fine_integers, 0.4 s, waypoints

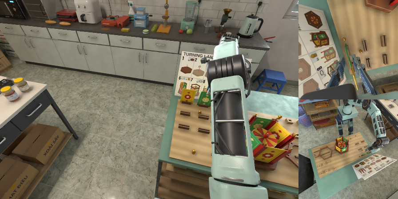R 707 -30 157, 0 0 -100, -100 0 0, 28. Base. Camera -2 155 719, 68 17 -71, 25 -97 0
70737,-3038,15726,-22192,22202,0,2801,0,0,0

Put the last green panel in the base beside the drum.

70785,-3262,11700,-22188,22202,4,2800,0,0,-1
